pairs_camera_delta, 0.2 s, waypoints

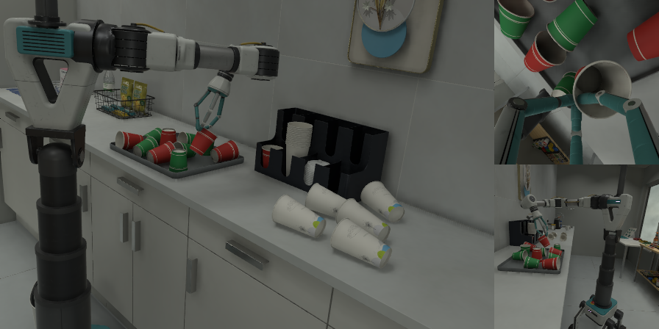R -173 -133 1764, -43 90 0, 86 41 -30, 0, tips 0 -6 199, 6 4 199, -6 3 199. Base. Camera 1486, 8 -95 -31

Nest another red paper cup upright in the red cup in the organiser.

position x=+2 y=-2 z=-1 rotation rx=+0.2 ry=+0.0 rz=-0.1 grip=-1 thumb thumb_x=+0 thumb_y=+2 thumb_z=+0 index index_x=-4 index_y=-2 index_z=-1 middle middle_x=+3 middle_y=-1 middle_z=-1 | base forward=+0 left=+0 turn_left=+0.0
